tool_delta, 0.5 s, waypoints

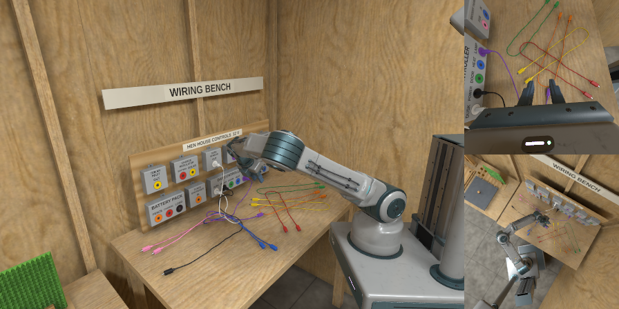R 94 475 1083, 39 82 42, 72 1 -70, 31. Base. Camera 658, -2 31 95, 100 5 0

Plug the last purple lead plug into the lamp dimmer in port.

R406519602489500515500 B500500500
